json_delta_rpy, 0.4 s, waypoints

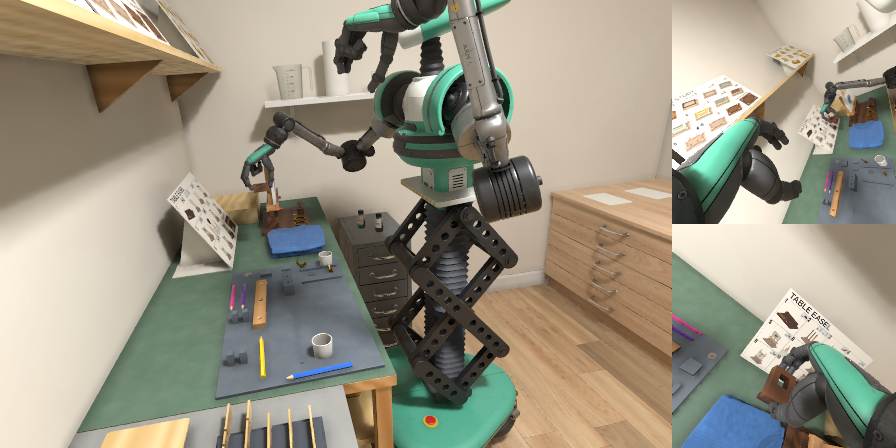R 516 -249 1016, -1 1 -100, 100 -1 -1, 46, tips 14 16 124, 24 77 125, 6 77 125, -10 42 56, -22 41 51. L 300 303 1326, 30 -40 -87, -51 70 -50, 57, tips 15 -11 124, 23 -83 126, 6 -82 126, -10 -40 66, -21 -39 59. Base. Camera 488 1039 1315, -16 -93 -34, -98 19 -8

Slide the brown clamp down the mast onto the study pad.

{"right": {"position": {"x": -12.4, "y": -149.9, "z": 77.6}, "rotation": {"roll": 0.0, "pitch": 0.0, "yaw": -0.5}, "grip": 0.33, "thumb": {"thumb_x": 1.2, "thumb_y": 14.7, "thumb_z": -2.0}, "index": {"index_x": -0.1, "index_y": -6.7, "index_z": -0.9}, "middle": {"middle_x": -0.3, "middle_y": -7.3, "middle_z": -1.5}, "ring": {"ring_x": -0.2, "ring_y": 0.2, "ring_z": -0.1}, "little": {"little_x": 0.7, "little_y": -0.8, "little_z": 0.5}}, "left": {"position": {"x": -0.1, "y": -0.2, "z": 0.2}, "rotation": {"roll": 0.1, "pitch": 0.0, "yaw": 0.0}, "thumb": {"thumb_x": 0.1, "thumb_y": -0.5, "thumb_z": 0.0}, "ring": {"ring_x": 0.0, "ring_y": 0.0, "ring_z": -0.4}, "little": {"little_x": -0.1, "little_y": 0.0, "little_z": -0.2}}, "base": {"forward": 0.0, "left": -0.1, "turn_left": 0.0}}
